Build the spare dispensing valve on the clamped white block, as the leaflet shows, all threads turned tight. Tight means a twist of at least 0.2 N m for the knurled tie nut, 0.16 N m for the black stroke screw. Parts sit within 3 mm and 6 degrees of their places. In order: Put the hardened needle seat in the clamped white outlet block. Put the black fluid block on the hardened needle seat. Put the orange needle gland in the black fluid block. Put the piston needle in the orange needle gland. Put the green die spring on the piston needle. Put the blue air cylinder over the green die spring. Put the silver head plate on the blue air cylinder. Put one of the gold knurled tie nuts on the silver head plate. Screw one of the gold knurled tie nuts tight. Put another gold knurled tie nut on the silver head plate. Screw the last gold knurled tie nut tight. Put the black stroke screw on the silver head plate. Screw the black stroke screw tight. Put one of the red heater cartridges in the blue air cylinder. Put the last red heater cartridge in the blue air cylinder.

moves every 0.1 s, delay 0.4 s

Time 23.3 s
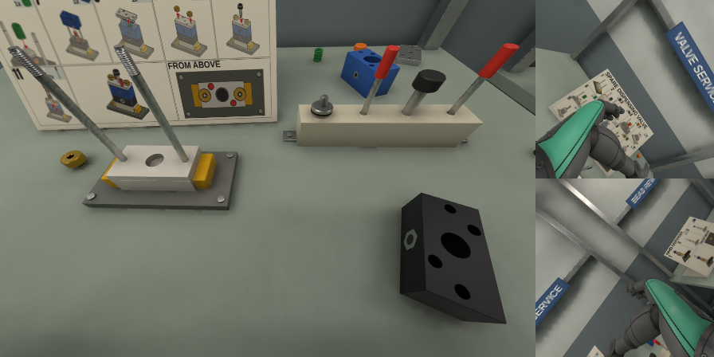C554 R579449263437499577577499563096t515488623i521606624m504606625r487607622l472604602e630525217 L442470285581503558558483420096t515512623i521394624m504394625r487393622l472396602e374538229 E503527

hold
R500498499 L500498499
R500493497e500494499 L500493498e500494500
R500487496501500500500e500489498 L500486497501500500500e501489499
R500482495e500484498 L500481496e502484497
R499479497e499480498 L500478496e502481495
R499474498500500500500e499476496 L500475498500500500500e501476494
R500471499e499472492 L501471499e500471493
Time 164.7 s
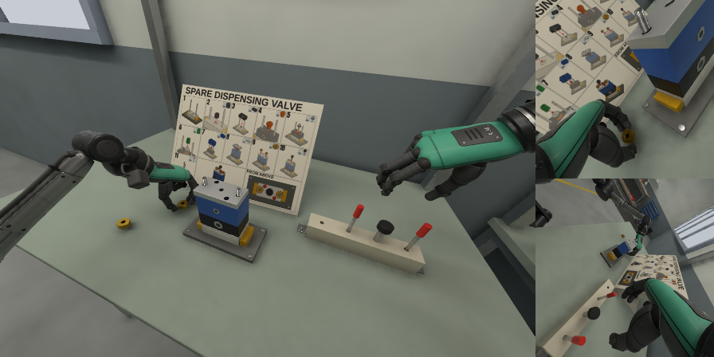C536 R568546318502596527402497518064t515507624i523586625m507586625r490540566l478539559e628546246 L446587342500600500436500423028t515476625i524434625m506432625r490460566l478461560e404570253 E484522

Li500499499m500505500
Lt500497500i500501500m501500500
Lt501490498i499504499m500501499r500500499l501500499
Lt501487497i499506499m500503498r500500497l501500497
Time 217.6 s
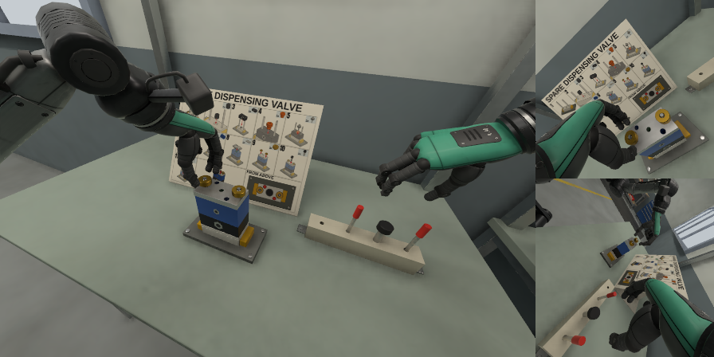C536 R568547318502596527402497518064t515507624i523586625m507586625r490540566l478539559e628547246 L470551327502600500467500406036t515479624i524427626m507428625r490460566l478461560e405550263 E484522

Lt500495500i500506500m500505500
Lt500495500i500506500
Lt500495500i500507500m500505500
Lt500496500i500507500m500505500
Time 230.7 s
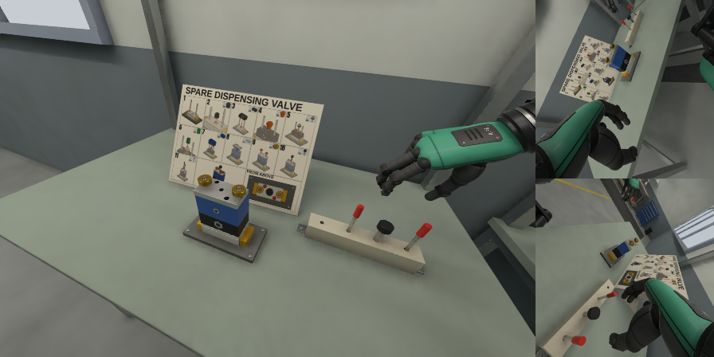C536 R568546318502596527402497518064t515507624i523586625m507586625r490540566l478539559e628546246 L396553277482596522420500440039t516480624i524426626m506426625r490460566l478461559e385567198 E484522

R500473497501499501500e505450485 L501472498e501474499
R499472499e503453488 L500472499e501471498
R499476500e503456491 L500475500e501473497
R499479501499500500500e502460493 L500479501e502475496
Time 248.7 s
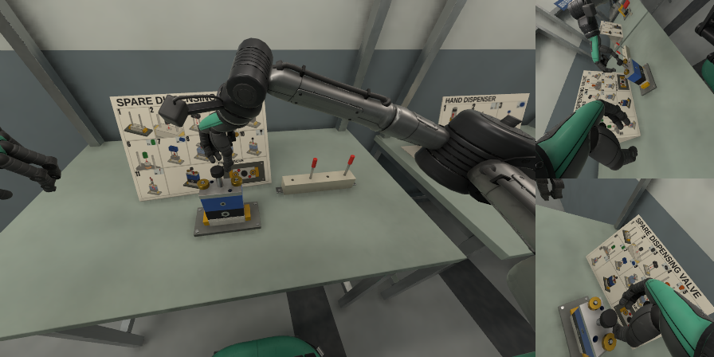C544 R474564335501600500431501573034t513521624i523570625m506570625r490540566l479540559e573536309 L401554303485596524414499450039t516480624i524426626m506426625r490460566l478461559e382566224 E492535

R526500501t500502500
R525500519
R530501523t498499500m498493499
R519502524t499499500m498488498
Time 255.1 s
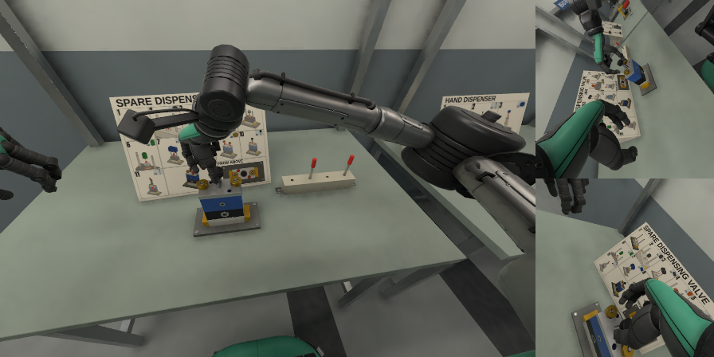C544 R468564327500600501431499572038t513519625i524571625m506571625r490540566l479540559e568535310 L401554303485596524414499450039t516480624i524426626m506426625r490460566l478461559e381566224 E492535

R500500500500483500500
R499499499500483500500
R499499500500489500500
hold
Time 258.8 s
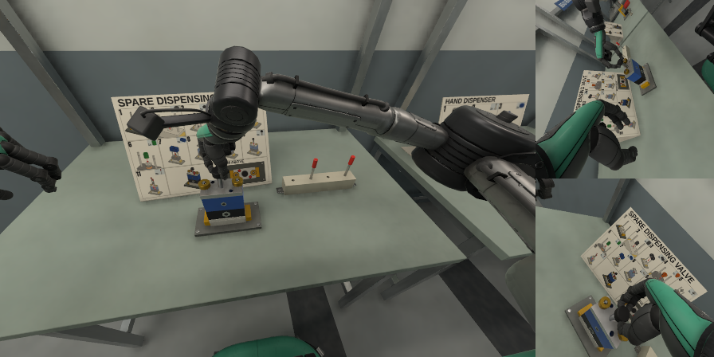C544 R475565329500600500447500585019t509529623i524563625m505563625r490541557l478542551e572535310 L401554303485596525414499450039t516480624i524426626m506426625r490460566l478461559e382566224 E492535

hold
R500499500500500500500t508516496i498492498m500493498
Rt499500500i500499500m500499500
Rt500499500i500501500m500501500
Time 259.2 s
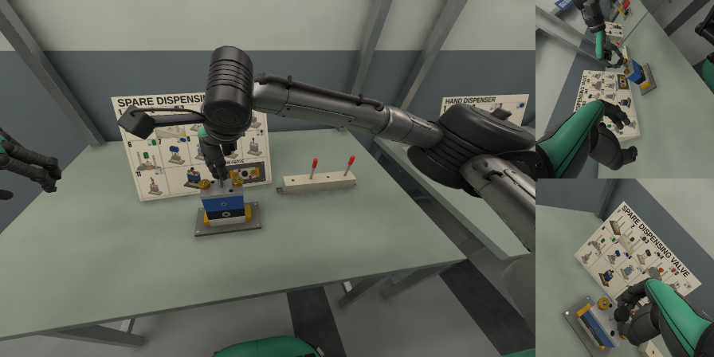C544 R475565329500600500453500588019t510529623i525563625m505563625r490543556l478542551e570534310 L401554303485596525414499450039t516480624i524426626m506426625r490460566l478461559e382566224 E492535

R500499500t500499500i500502500m500502500
R501494500t501499500i500502500
R500487499t501498500i500502500m500503500
R500480499t503492500i499508500m500508500r500498504l500499503
R500478499t504492500i499509500m501508500r500499503
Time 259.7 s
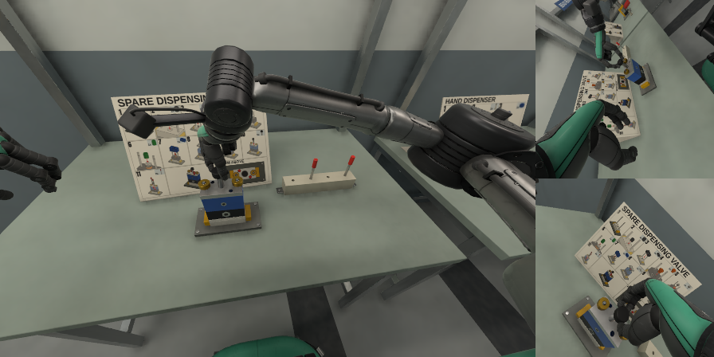C544 R475564329500600500453500588022t509527624i525564626m505564625r490543556l478542551e570534310 L401554303485596525414499450039t516480624i524426626m506426625r490460566l478461559e382566224 E492535

R500481500t504495500m501506500r500498507l501498506
R500487500499500500500r500500504l500499503
Rt502500500r500500504l500500503
R500498500r500500502l500500502
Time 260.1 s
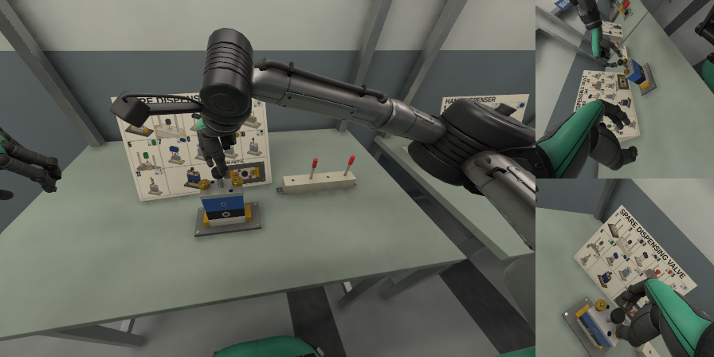C544 R475560329500600500453500588030t510523624i525568626m505569625r490542557l478542552e570532310 L401554303485596525414499450039t516480624i524426626m506426625r490460566l478461559e382566224 E492535

Rr500500502
hold
Rr500499501l500500501
Rt500497501i499504501m500496498
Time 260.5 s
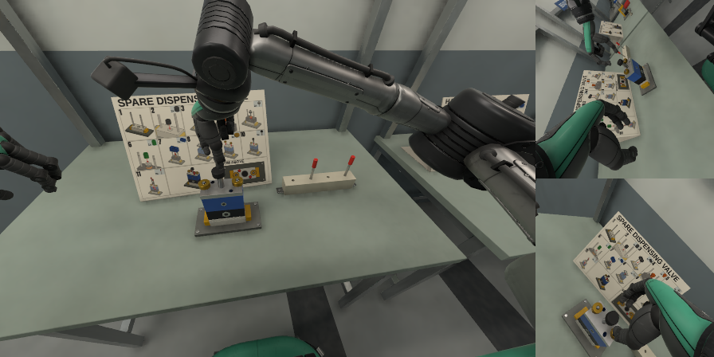C544 R475554329500600499453501588041t514518624i524575626m506574625r490541563l478540557e569530310 L401554303485596525414499450039t516480624i524426626m506426625r490460566l478461559e382566224 E492535

Rt500488502i497514501m499483488
Rt500479501i494523500m499471468
Rt501477499i494521498m500476459r500500501l501499500
Rt501482497i495515496m501489466
Rm501497486l501499501
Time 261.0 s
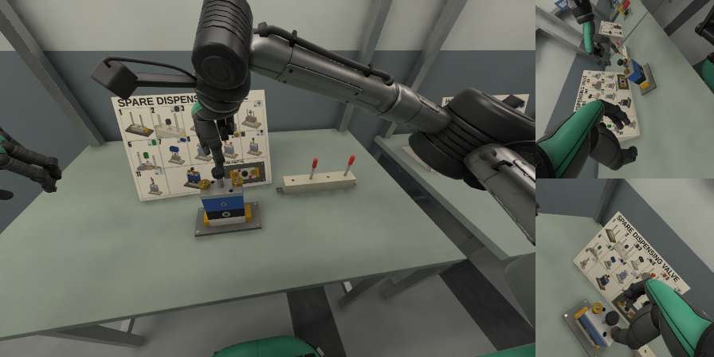C544 R475554329500600499453501588044t515516625i523578626m506571624r490540565l478540559e569530310 L401554303485596525414499450039t516480624i524426626m506426625r490460566l478461559e382566224 E492535

Rm501499494
Ri499505498m500500497
Rm500501497
hold
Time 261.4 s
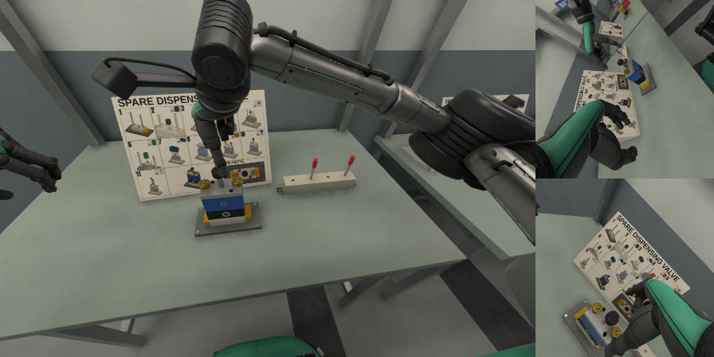C544 R475554329500600499453501588066t515491624i516600625m506544579r490540566l479539559e569530310 L401554303485596525414499450039t516480624i524426626m506426625r490460566l478461559e382566224 E492535

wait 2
R509500504503502502500t500507501i500498500
R519500508505505503500t500513501i500493500e522500495
R531501513508509505500t500516501i500490500
R538501516509511506500t500514500i500492499
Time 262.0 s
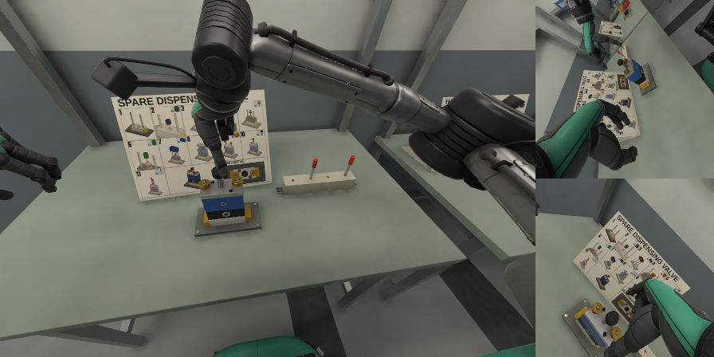C544 R475554329500600499453501588070t515488623i515602625m506544574r490540566l479539560e569530310 L401554303485596525414499450039t516480624i524426626m506426625r490460566l478461559e382566224 E492535

R542503518510513507500t500514500i500491499
R543502520510513507500t500514500i500488500
R545503521507514507500t500505500i500487500e539507479
R547504523504514508500t500503500i500495500e540505475
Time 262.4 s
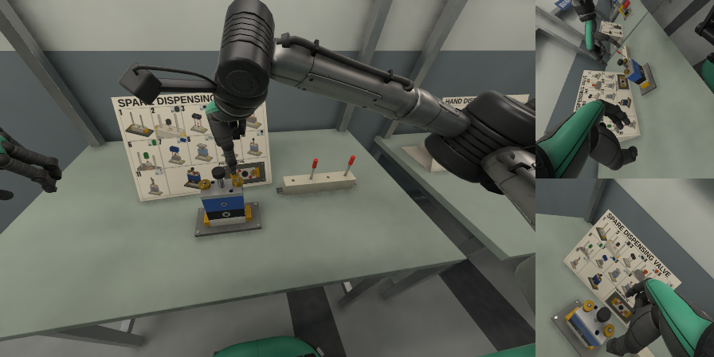C544 R482554333496600506459493591053t516501624i515593626m506544574r490540566l479539560e577530308 L401554303485596525414499450039t516480624i524426626m506426625r490460566l478461559e382566224 E492535

R548505524501514508500t500502500i500495500
R549505524498514508500
R547505524494513508500t500499500i499500500
R546506524491512508500t500506499i500493499m500500499r500500499l500501499
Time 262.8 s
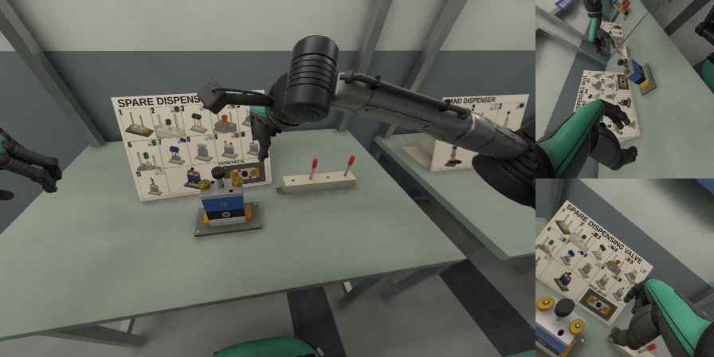C544 R499555341488597520478478595031t516516624i515579625m506544574r490540566l479539560e593534301 L401554303485596525414499450039t516480624i524426626m506426625r490460566l478461559e382566224 E492535

R544506523489511508500t500501500i500499500m500500499
R542508522488511508500t500505500i501495500
R535515519490509506500t500499500i500502500m500500501l500500501e511499487
R527522514493507505500r500500501
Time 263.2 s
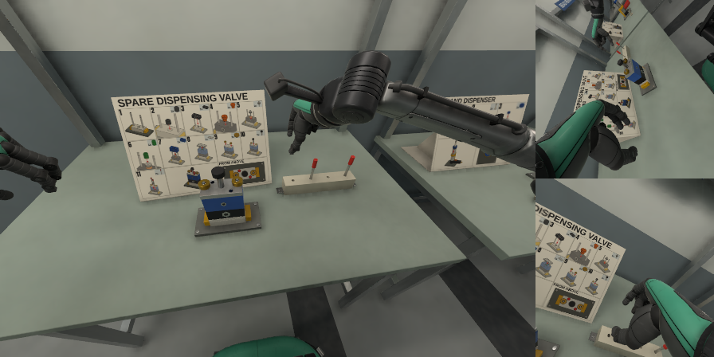C544 R519557352480596521500479598027t516517624i515575625m506544574r490540566l479539560e607537291 L401554303485596525414499450039t516480624i524426626m506426625r490460566l478461559e382566224 E492535

R515522507496504503500t499498500
R506518502
R501510500
hold
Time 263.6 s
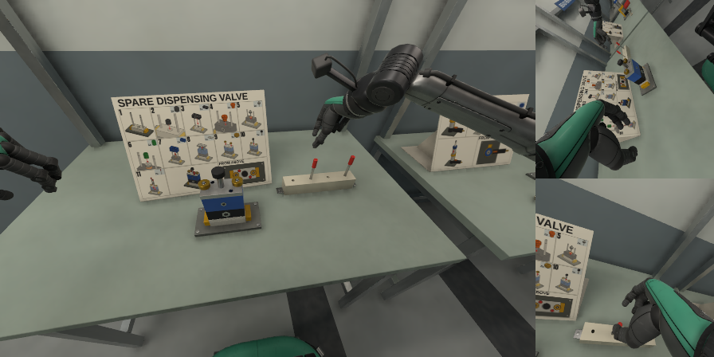C544 R535562360472596509516495599022t516521624i516572625m506544574r490540566l479540559e613537284 L401554303485596525414499450039t516480624i524426626m506426625r490460566l478461559e382566224 E492535

hold
hold
R500507500t500505500i500496500
R499514500
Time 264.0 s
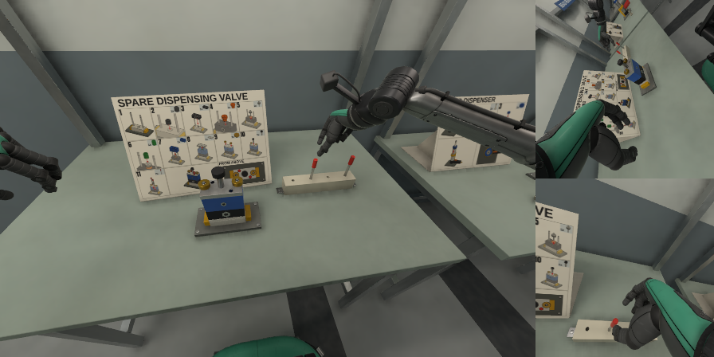C544 R539569362470595506519500598025t515519624i515574625m506544574r490540566l479539560e615538282 L401554303485596524414499450039t516480624i524426626m506426625r490460566l478461559e382566224 E492535

R500520500i500496500
R500521500t500504500i500496500
R500518500
R500514500t500503500i500496500
R500507500501500500500t500503500i500496500
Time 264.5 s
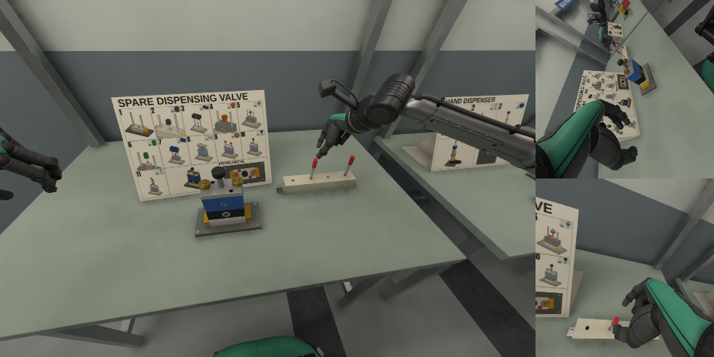C544 R539572362470595507519499598020t515523624i515571625m506544574r490540566l479539560e615539281 L401554303485596525414499450039t516480624i524426626m506426625r490460566l478461559e382566224 E492535

Rt500503500
R500500500t500503500i500496500
Rt500503500i500496500
Rt500503500i500496500
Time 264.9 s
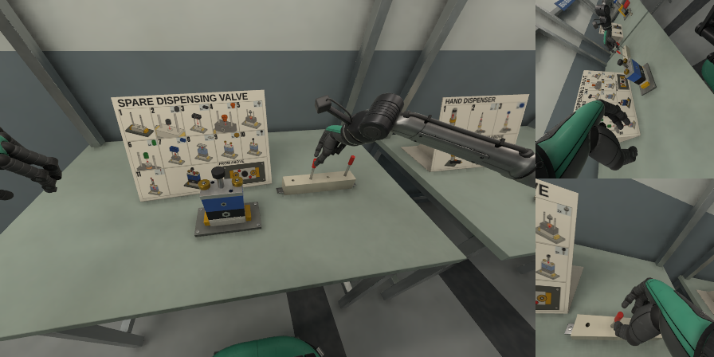C544 R539579362470595507519499598014t515526624i516567625m506544574r490540566l479539560e615541281 L401554303485596525414499450039t516480624i524426626m506426625r490460566l478461559e382566224 E492535

Rt500504500i500496500
Ri500496500
Rt500504500i501496500
Rt499502500i500497500
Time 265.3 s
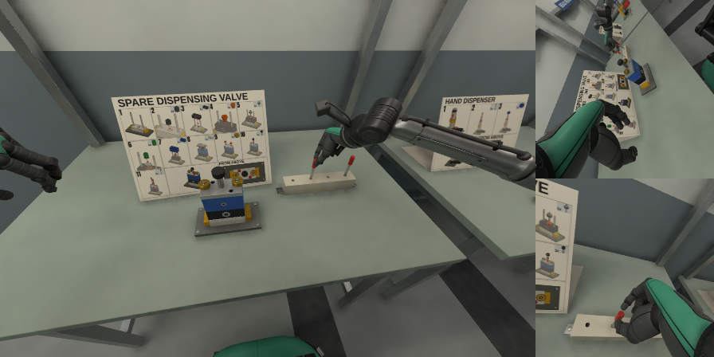C544 R539580362470595507519499598008t515530624i516563625m506544574r490540566l479539560e615541281 L401554303485596525414499450039t516480624i524426626m506426625r490460566l478461559e382566224 E492535

Rt500505498i500495498m500500499r500500499l500500499
Rt501510497i502489496m500500497r500500497l500500497
Rt502515495i503486494
Rm500500497r500500497l501500497
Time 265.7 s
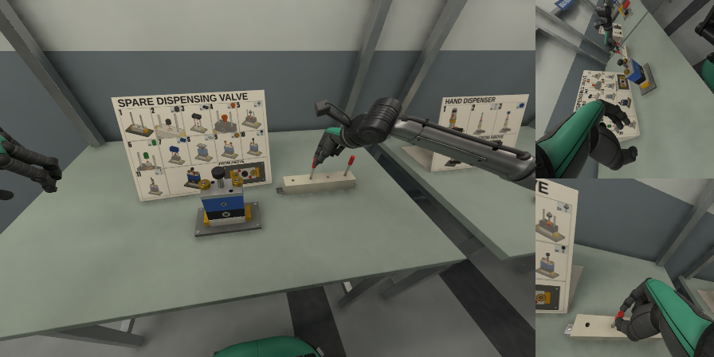C544 R539580362470595507519499598003t515533624i516559626m506544574r490540566l479539560e615541281 L401554303485596525414499450039t516480624i524426626m506426625r490460566l478461559e382566224 E492535

Rt502515495i502486495m500500497r500500497
Rm500500497r500500497l501501498
Rm500500497r500500497l500500498
R500498500
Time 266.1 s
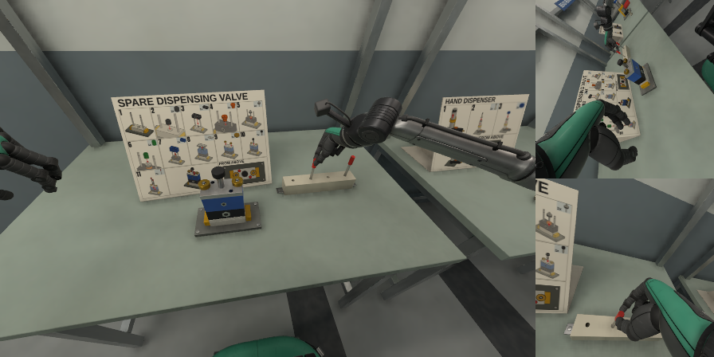C544 R539580362470595507519499598001t515534624i517557625m506544572r490540564l479539558e615541281 L401554303485596524414499450039t516480624i524426626m506426625r490460566l478461559e382566224 E492535

R500489500m500500497r500500497l500500498
R500477500
R499463499m500500497r500501498l500501498
R497453498
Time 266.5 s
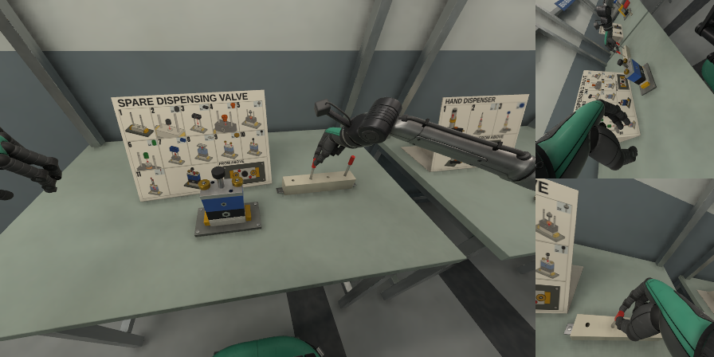C544 R539580362470595507519499598001t515535624i517557625m506544568r490540561l479540555e615541281 L401554303485596525414499450039t516480624i524426626m506426625r490460566l478461559e382566224 E492535

R488452492e494486510
R477456486m500501498r499501499l500501499
R466464479500499499500
R460469475
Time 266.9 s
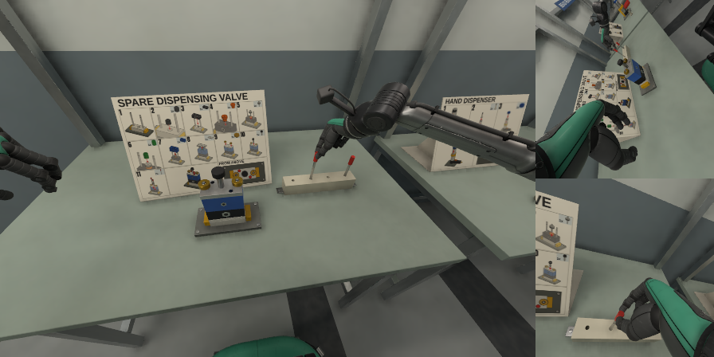C544 R539572362470595507519499598001t515535624i517557625m506544565r491540558l479540553e615540281 L401554303485596524414499450039t516480624i524426626m506426625r490460566l478461559e382566224 E492535

R458473474500499500500t503515495r500502499
R458473474
R457474473499498500500e472484523
R456476473
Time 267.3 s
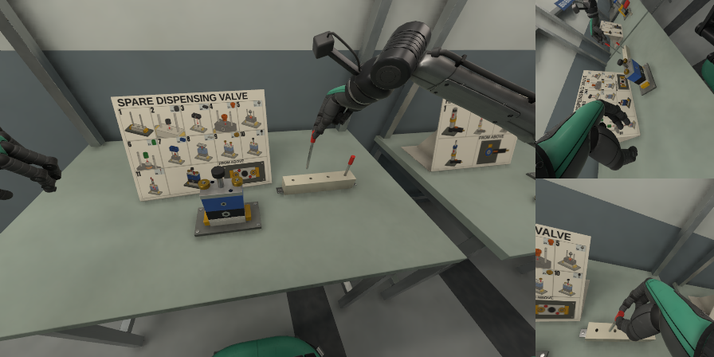C544 R531554357470595507519498598001t515535624i517557625m506545563r490541557l478541551e611534287 L401554303485596524414499450039t516480624i524426626m506426625r490460566l478461559e381566224 E492535

R456479472
R455483472500499500500
R454487471500498501500
R454493472e459487515
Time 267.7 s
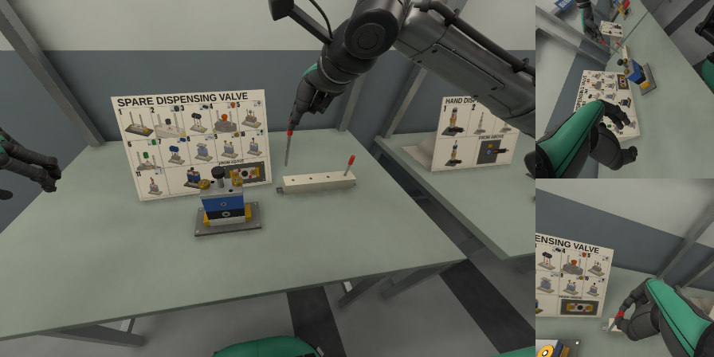C544 R513543346470595507518499598001t516535624i517557625m506545563r490543556l478542551e600530297 L401554303485596524414499450039t516480624i524426626m506426625r490460566l478461559e382566224 E492535

R462505476499498500500e466493511
R472516482e477500507
R485520490
R494518496
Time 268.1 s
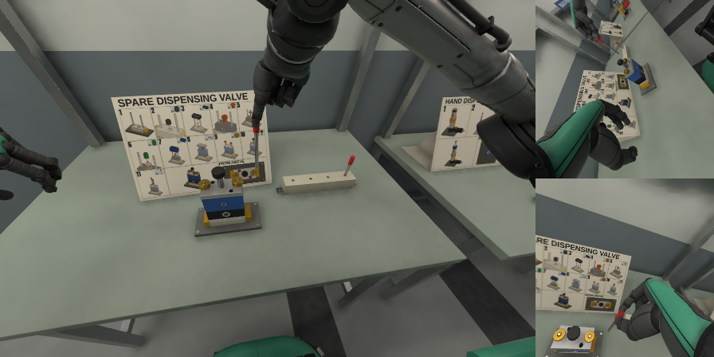C544 R495536334470595506516499599001t516535624i517557625m506545563r490543556l478542551e584524305 L401554303485596524414499450039t516480624i524426626m506426625r490460566l478461559e382566224 E492535

R500511500
R501504500
hold
hold
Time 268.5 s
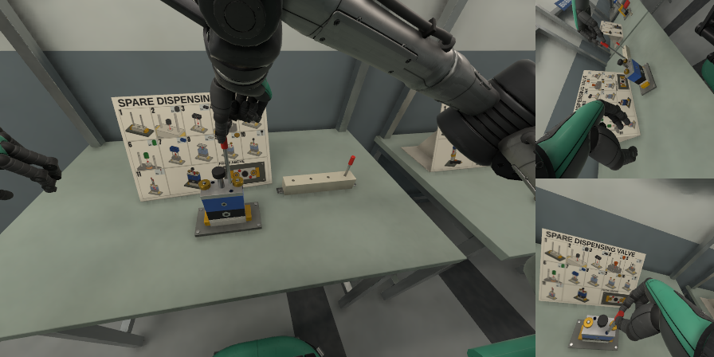C544 R482540326470595505514499599001t516535624i517557625m506545563r490543556l478542551e573523308 L401554303485596525414499450039t516480624i524426626m506426625r490460566l478461559e382566224 E492535

hold
R500501500501500500500
R501504500
R501505499501500500500
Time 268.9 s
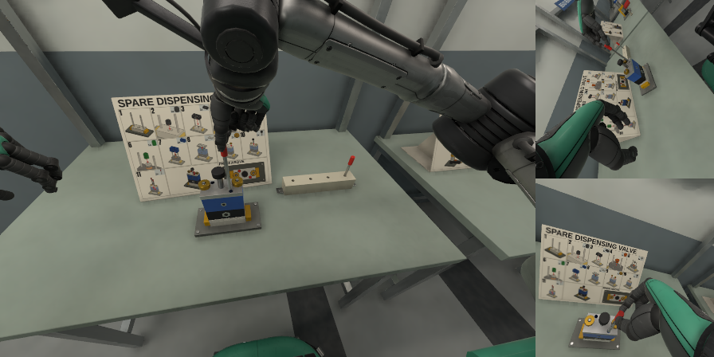C544 R482543326470595505514499599001t516535624i517557625m506545563r490543556l478542551e573524309 L401555303485596525414499450039t516480624i524426626m506426625r490460566l478461559e382566224 E492535

R501504499
R500503499
R500502500
R500502500
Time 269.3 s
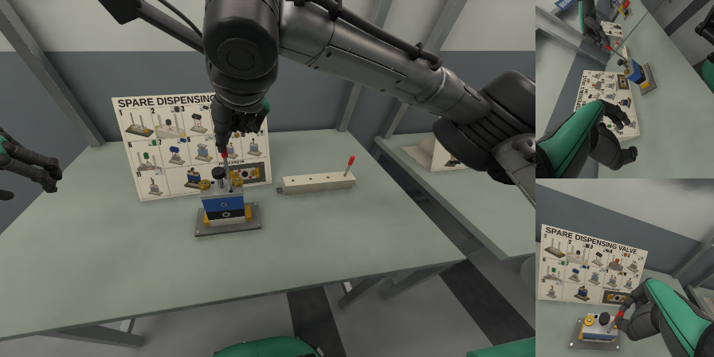C544 R482545326470595506514499599001t516535624i517557625m506545563r490543556l478542551e574525309 L401555303485596525414499450039t516480624i524426626m506426625r490460566l478461559e382566224 E492535

R500503500
R500504500
R500504500
R500505499
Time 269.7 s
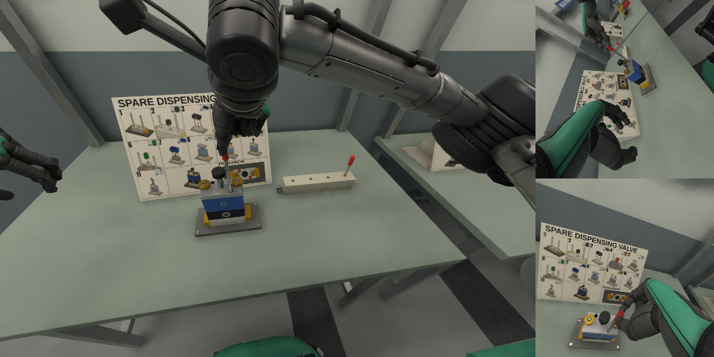C544 R482546326470595506514498599001t516535624i517557625m506545563r490543556l478542551e574526309 L401555303485596525414499450039t516480624i524426626m506426625r490460566l478461559e382566224 E492535

R500506499
R500506500
R500505500
hold
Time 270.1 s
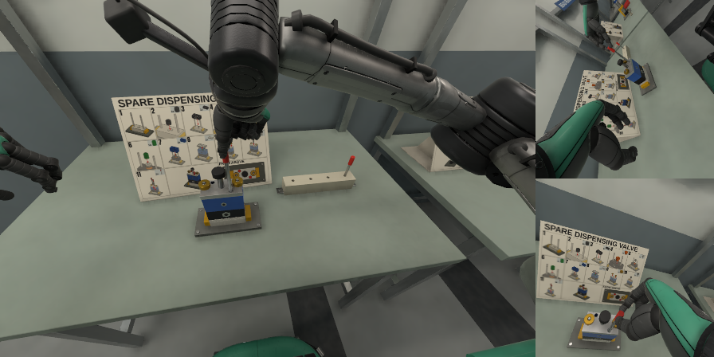C544 R482548326470595506514498599001t516535624i517557625m506545563r490543556l478542551e574526309 L401555303485596525414499450039t516480624i524426626m506426625r490460566l478461559e382566224 E492535

hold
hold
R500508500
R500518500
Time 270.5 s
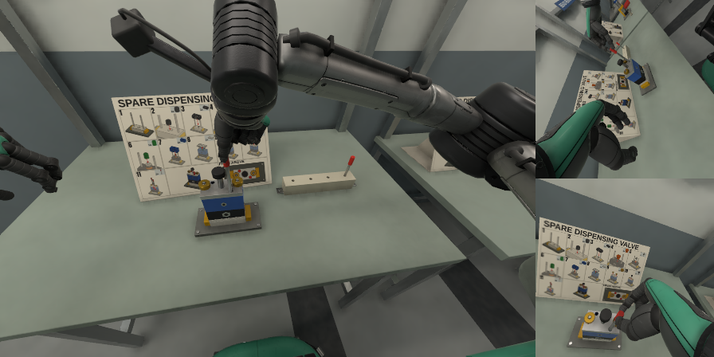C544 R482550326470595506514498599001t516535624i517557625m506545563r490543556l478542551e575528309 L401555303485596525414499450039t516480624i524426626m506426625r490460566l478461559e382566224 E492535

R501525500
R501525500501500501500e505510499
R500526500e505509499
R500525499
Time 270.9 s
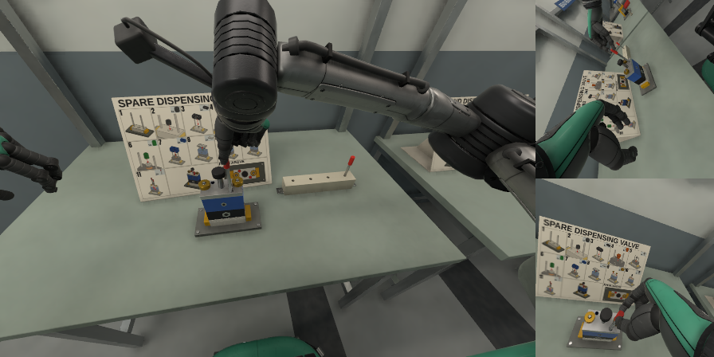C544 R482552326470595506514498599001t516535624i517557625m506545563r490543556l478542551e575528309 L401555303485596525414499450039t516480624i524426626m506426625r490460566l478461559e382566224 E492535

R500520499t503515495
R501515500
R501510500
R500506500
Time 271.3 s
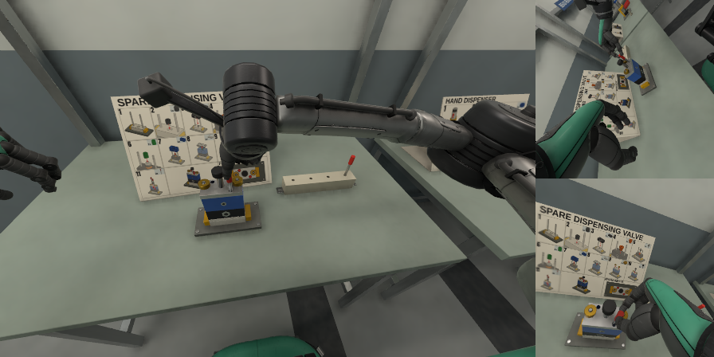C544 R482563326469595507514497599001t516535624i517557625m506545563r490543556l478542551e577532308 L401554303485596524414499450039t516480624i524426626m506426625r490460566l478461559e382566224 E492535

hold
hold
hold
R500500500t501507498i500493498
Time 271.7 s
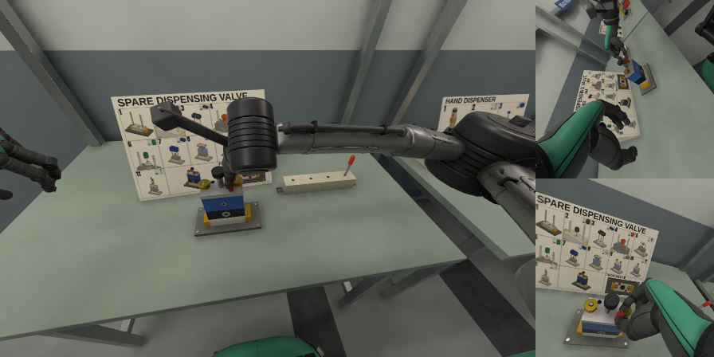C544 R482569326469595507514497599001t517535624i517557625m506545563r490543556l478542551e577536308 L401554303485596525414499450039t516480624i524426626m506426625r490460566l478461559e382566224 E492535

Rt500501500i500499500
Rt500499500i500501500
R500499500t500498500i500501500
R501490500t500498500i500502500
R503480501t500498500i500503500
R514474506502501498500t500497500i500504500m500500501
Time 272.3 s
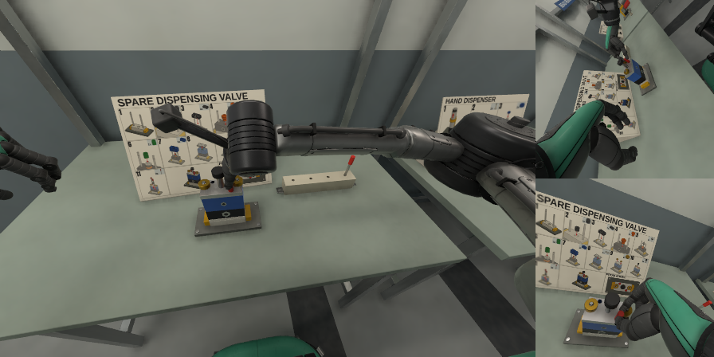C544 R482569326469595507514497599002t517534624i516558626m506545563r490543556l478542551e577536308 L401554303485596525414499450039t516480624i524426626m506426625r490460566l478461559e382566224 E492535

R527476512505502496500i499504500m500500502r500499502l500500503e520485493
R540484517507502494500t499499500i499503500m500499507r500498506l500499503e531488487
R547494520507502493500m500499504r500499504l501498506e537495483
R550500522507502493500t499500500m500499507r500497504l500499503e539499479
